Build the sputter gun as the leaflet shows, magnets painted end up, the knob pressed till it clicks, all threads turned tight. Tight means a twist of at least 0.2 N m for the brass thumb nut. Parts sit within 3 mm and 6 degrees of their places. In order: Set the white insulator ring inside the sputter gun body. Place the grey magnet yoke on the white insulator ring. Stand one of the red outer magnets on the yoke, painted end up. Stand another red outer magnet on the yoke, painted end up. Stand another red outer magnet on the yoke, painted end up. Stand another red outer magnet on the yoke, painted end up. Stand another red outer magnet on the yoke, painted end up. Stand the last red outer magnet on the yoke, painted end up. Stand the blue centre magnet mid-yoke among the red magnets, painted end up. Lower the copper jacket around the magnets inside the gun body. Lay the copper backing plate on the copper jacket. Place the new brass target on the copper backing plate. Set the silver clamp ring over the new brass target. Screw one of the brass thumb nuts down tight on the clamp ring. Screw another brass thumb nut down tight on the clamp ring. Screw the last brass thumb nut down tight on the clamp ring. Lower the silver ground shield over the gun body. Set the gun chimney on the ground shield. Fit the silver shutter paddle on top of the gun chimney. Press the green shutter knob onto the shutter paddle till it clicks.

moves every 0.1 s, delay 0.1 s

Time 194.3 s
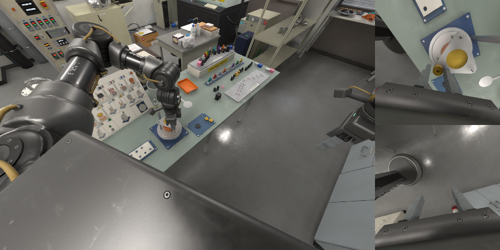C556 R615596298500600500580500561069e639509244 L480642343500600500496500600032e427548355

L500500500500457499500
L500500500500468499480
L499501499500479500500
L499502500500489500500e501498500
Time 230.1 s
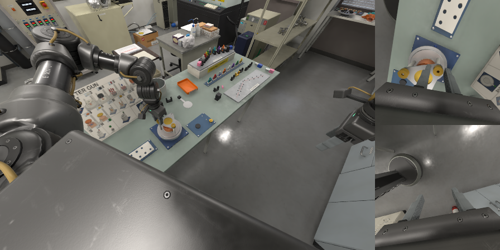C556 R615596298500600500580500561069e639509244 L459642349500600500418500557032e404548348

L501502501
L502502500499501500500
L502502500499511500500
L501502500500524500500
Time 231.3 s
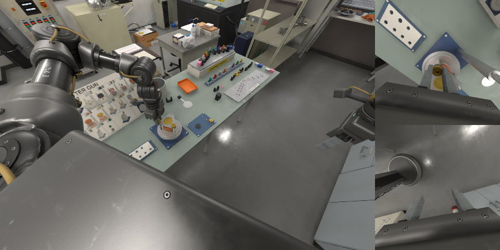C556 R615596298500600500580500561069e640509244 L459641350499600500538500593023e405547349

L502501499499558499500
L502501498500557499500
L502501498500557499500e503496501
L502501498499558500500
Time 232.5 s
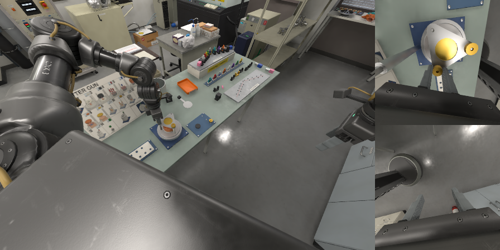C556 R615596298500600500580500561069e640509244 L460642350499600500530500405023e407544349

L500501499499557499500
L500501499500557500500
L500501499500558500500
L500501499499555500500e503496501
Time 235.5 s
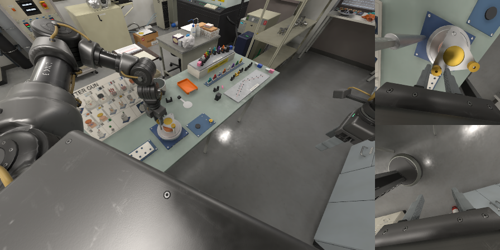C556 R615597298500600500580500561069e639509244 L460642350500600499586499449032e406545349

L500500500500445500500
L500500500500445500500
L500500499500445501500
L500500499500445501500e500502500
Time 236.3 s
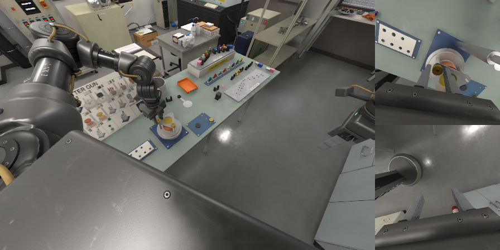C556 R615596298500600500580500561069e639509244 L460642349500600499549500587032e405546348

L500501500500445501500
Re499500500 L501499500500446500500e500500500
L500500499500445500500
L499500499500447500500
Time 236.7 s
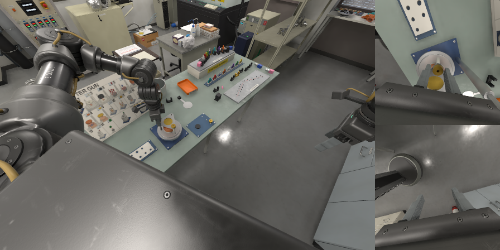C556 R615597298500600500580500561069e640510244 L460643349500600500472500596032e405549349

L499500500500456500500
L500500500500467500480
L500501500500480500500
L500501500500489500500e501498500
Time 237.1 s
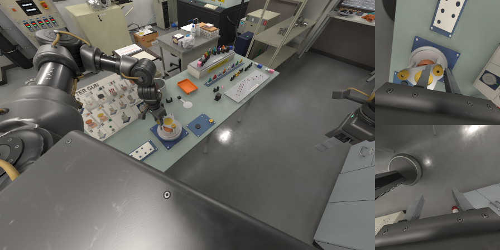C556 R615597298500600500580500561069e640510245 L460643350500600500420500560032e405550348

hold
L501500499500501500500
L501500499500511500500
L501500499500524500500
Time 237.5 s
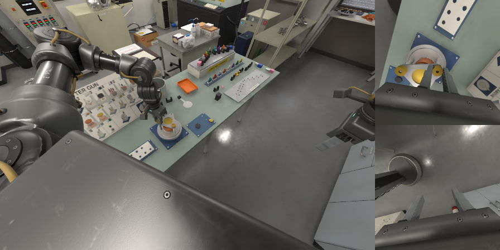C556 R615596298500600500580500561069e639509244 L459642350500600500415500552024e405548348

L501500499500539500500
L501500499500550500500e503496501
L501500499500555500500
L501500499500557500500
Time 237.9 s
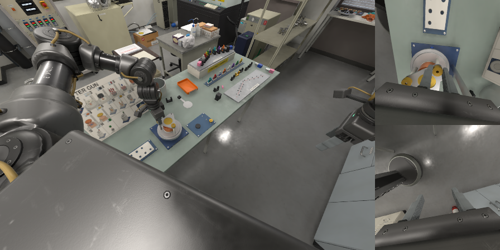C556 R615596298500600500580500561069e640509244 L459642350500600500442500581024e405548348

L501500499499557500500
L501500499499557499500e502496500
L501500499499558499500
L501500499500558499500
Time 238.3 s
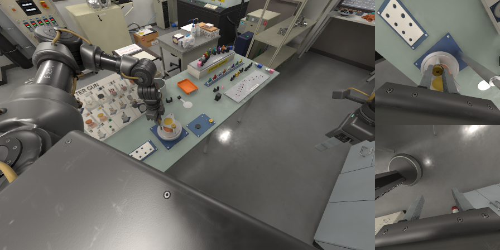C556 R615597298500600500580500561069e640510244 L459643350500600500528500596024e406548349

L501500499500557500500
L501500499500557500500
L501500499500556499500e503496500
L501500499500557499500
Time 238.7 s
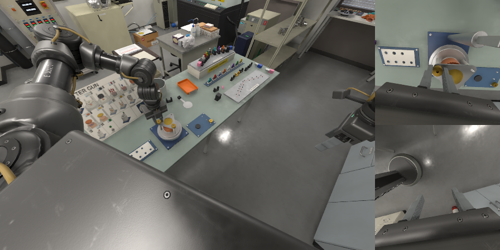C556 R615597298500600500580500561069e640509244 L459643350500600500589500545024e406547349

L501500499500557500500
L501500499499556500500
L501500499499557499500
L501500499500556499500e502495500
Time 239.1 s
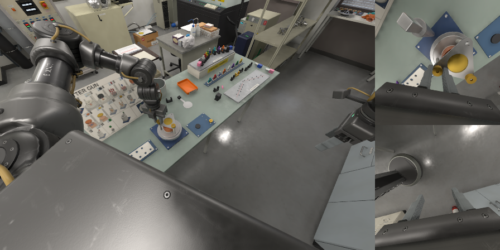C556 R615597298500600500580500561069e640509244 L459643350499600500594500465024e406546349

L501500499500556499500
L501500499500556499500
L501500499499557500500
L501500499499556500500
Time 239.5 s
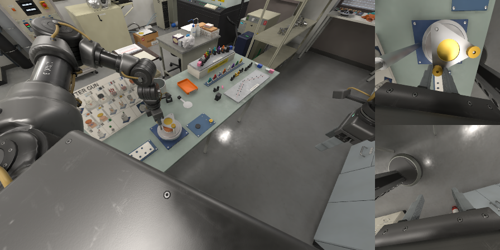C556 R615597298500600500580500561069e640509244 L459643350500600500539500408024e407544349

L501500499499555499500e502495500
L501500499499555499500
L501500499500556499500
L501500499500554499500
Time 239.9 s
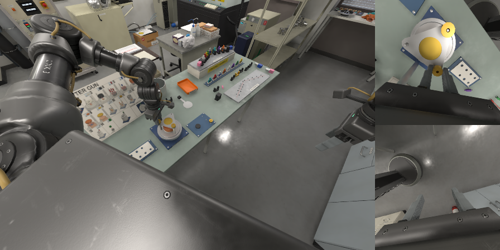C556 R615597298500600500580500561069e640509244 L460643350500600500460500408024e408542349

L501500499499545500500
L501500499499533500500
L501500499500518500500
hold
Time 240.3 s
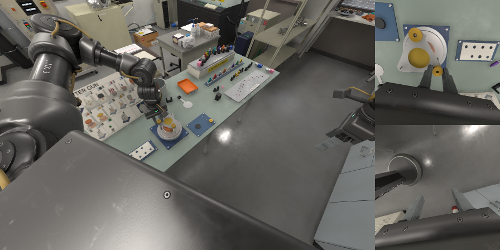C556 R615596298500600500580500561069e640509244 L460643350500600500412499452024e408542349

hold
L500500500500500500500
hold
hold
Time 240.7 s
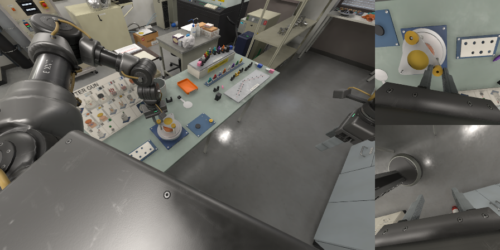C556 R615597298500600500580500561069e640509244 L460643350499600500410499457024e408542349

hold
L501500499500496500510
L501500499500492500508
L501499499499484500500
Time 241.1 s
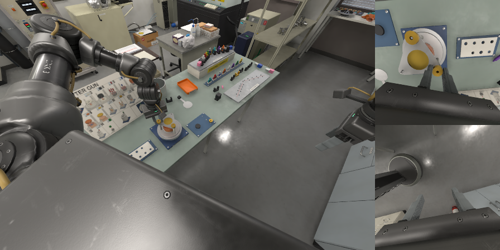C556 R615597298500600500580500561069e639509244 L459643350499600500410499457024e408543349

L500499500500475500500
L500500500500463500500
L500500500500452500500
L499500500500446500500e498501499
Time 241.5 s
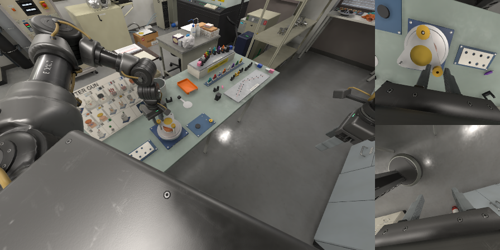C556 R615597298500600500580500561069e639509244 L460643349500600499431499427032e407543349

L500500500500446500500
L500500500500445500500
L500500500500445501500
L500500500500445501500e502500501
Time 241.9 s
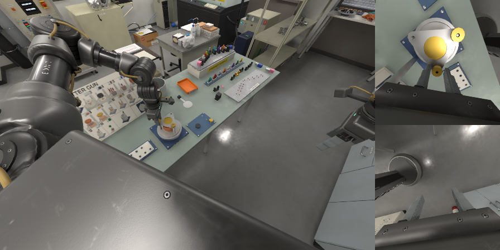C556 R615596298500600500580500561069e639509244 L460642349500600499503499400032e406544349

L500500500500446500500
L500500500501445500500
L500500499500446500500
L500499500500446500500e501500500
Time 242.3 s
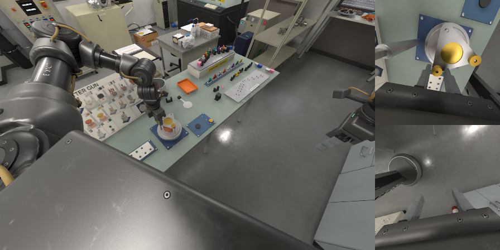C556 R615597298500600500580500561069e639509244 L460643349500600499574500433032e406546349

L500500500500445501500
L500500500500444501500
L500501499500445500500
L500500500500445500500
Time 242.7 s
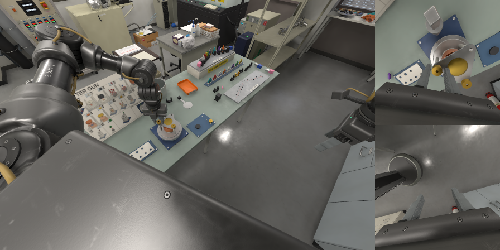C556 R615598298500600500580500561069e640510245 L460644350500600499600500506032e406547349

L499500500500445500500e500501499
L500499500500445500500
L500499499500445500500
L500499500500446501500
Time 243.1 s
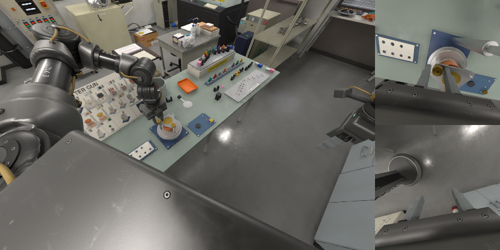C556 R615596298500600500580500561069e639509244 L460642349500600500565500576032e405546348

L500501500500445501500e500501501
L500500500500445500500
L500500500500446500500
L500500500500445500500e500501500
